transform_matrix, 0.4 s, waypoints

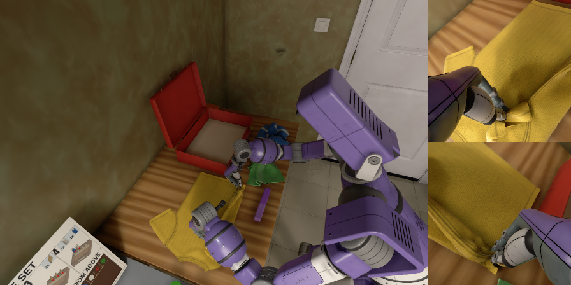R 488 -152 27, -45 0 -89, 89 0 -45, 0, tips 15 39 125, 22 52 126, 3 50 125, -12 47 122. L 530 135 40, -36 0 -93, -88 33 34, 0, tips 13 -41 125, 21 -50 125, 3 -52 126, -12 -47 122. Base. Camera 294 601 1009, 28 -68 -67, -94 -35 -3
right matrix: 0.000 0.892 -0.452 0.488 1.000 0.001 0.003 -0.152 0.003 -0.452 -0.892 0.027; gripper: 0.000; thumb: 0.015 0.039 0.125; index: 0.022 0.052 0.126; middle: 0.003 0.050 0.125; ring: -0.012 0.047 0.122
left matrix: -0.308 -0.880 -0.361 0.530 -0.944 0.329 0.002 0.135 0.117 0.341 -0.933 0.040; gripper: 0.000; thumb: 0.013 -0.041 0.125; index: 0.021 -0.050 0.125; middle: 0.003 -0.052 0.126; ring: -0.012 -0.047 0.122
base: 0.000 0.000 0.000

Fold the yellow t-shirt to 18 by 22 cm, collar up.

right matrix: 0.118 0.837 -0.534 0.503 0.991 -0.135 0.007 -0.152 -0.066 -0.530 -0.846 0.025; thumb: 0.020 0.077 0.106; index: 0.018 0.028 0.115; middle: 0.005 0.041 0.120
left matrix: -0.370 -0.837 -0.403 0.547 -0.915 0.403 0.003 0.135 0.160 0.370 -0.915 0.028; thumb: 0.020 -0.076 0.107; index: 0.019 -0.028 0.115; middle: 0.005 -0.040 0.120; ring: -0.012 -0.048 0.122
